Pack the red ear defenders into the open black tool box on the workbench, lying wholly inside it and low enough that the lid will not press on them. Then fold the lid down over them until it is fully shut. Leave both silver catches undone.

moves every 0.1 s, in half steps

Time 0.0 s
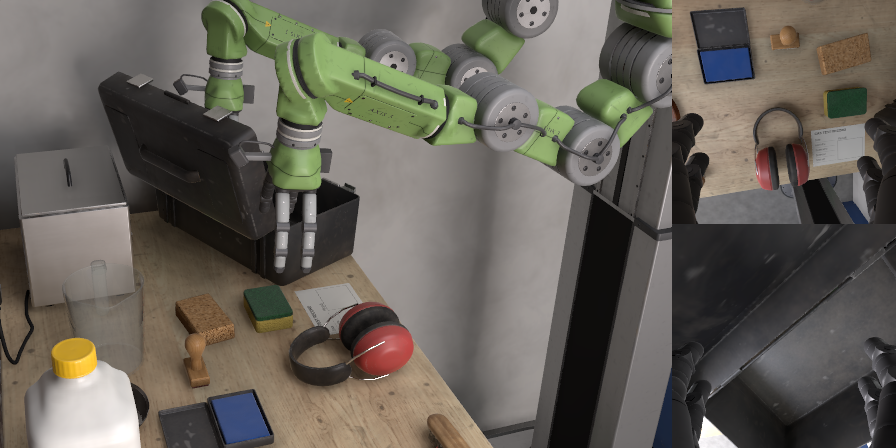C528 R451665624492599491489508599126t518426647i518574647m482574647r482426647e527626653 L487653526488599508478490597126t518574647i518426647m482426647r482574647e562614552

R504498502 L504498502
R519498495498500501500 L514498489498496501500
R543496487496498505500 L534496469497492502500
R573498477494496509500 L557494449494486505500
R596496467491494514500 L575494433492480506500
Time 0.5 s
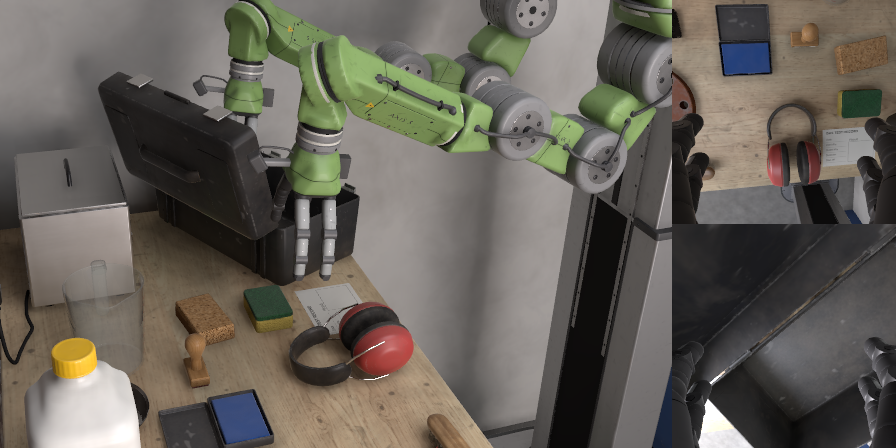C528 R461665620487598487486511598126t518426647i518574647m482574647r482426647e535632653 L495652518485599503470492595126t518574647i518426647m482426647r482574647e568616551

R607498462489492516500 L583494424490476507500
R607500459489492516500 L584494421490474507500
R601506451489492516500 L580496424490472507500
R595512443491492514500 L576496425490470507500
R586516435491494514500 L576496425490468507500
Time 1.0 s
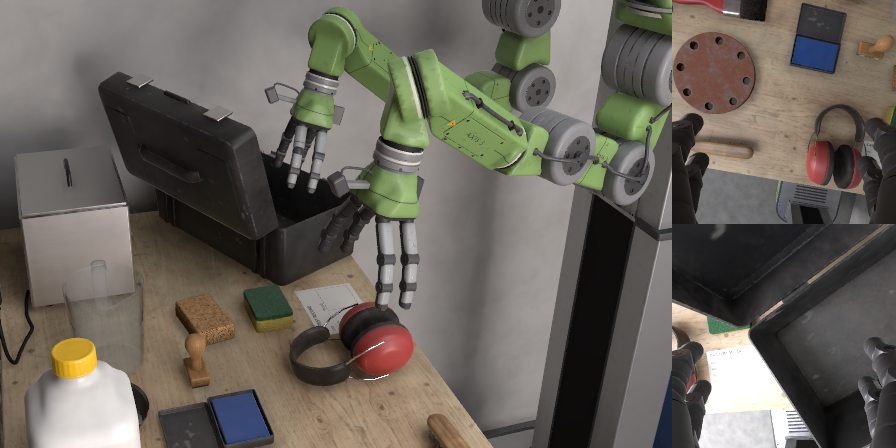C528 R488666606473593476477518596126t518426647i518574647m482574647r482426647e559648655 L517651496478597490447497585126t518574647i518426647m482426647r482574647e582624547

R579520425492494513500 L579494422490468507500
R573520417495494514500 L580494424491468504500
R569518415495494514500 L579494425492468503500
R566518415497494512500 L578494424494468505500
R566518415498496511500 L578494424494468505500
